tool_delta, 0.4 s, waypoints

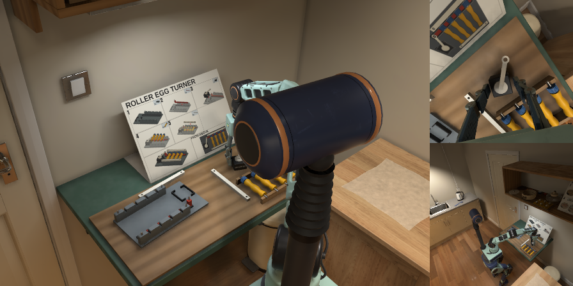R 97 981 1254, 0 100 0, 96 0 27, 63. Camera 1030, 0 59 81, 100 -1 0

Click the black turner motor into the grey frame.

R500499502500500500477
